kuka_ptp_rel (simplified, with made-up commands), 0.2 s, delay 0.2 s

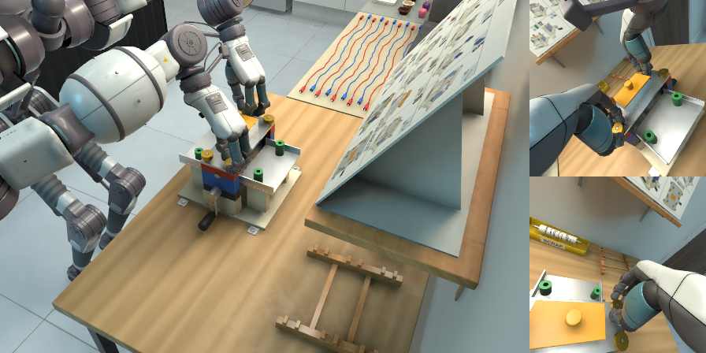R joints 130 40 -81 117 61 -104 96, 727 -96 975, 0 2 -100, 90 -43 -1, 18, tips 24 41 152, 35 79 154, 8 79 153. L joints 149 51 -101 126 75 -66 57, 663 93 975, -1 1 -100, -92 39 2, 17, tips 21 -42 151, 35 -80 154, 7 -79 153. Torso joints 285. Base. Camera 1120 -716 1607, -32 65 -68, 89 45 1

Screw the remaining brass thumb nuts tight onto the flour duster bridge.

R: PTP_REL {A1 -0.66, A2 4.69, A3 0.87, A4 2.06, A5 0.12, A6 12.77, A7 -18.60}
R: GRIP(22.0)
R: SET_thumb({thumb_x 0.1, thumb_y -1.9, thumb_z 0.2})
R: SET_index({index_x 0.4, index_y 2.5, index_z 0.0})
R: SET_middle({middle_x -0.1, middle_y 2.7, middle_z 0.0})
L: PTP_REL {A1 1.49, A2 -3.20, A3 -1.12, A4 1.34, A5 -4.64, A6 -9.12, A7 19.53}
L: GRIP(19.5)
L: SET_thumb({thumb_x 0.2, thumb_y 0.9, thumb_z 0.7})
L: SET_index({index_x -0.2, index_y -1.2, index_z 0.0})
L: SET_middle({middle_x 0.1, middle_y -1.4, middle_z 0.0})
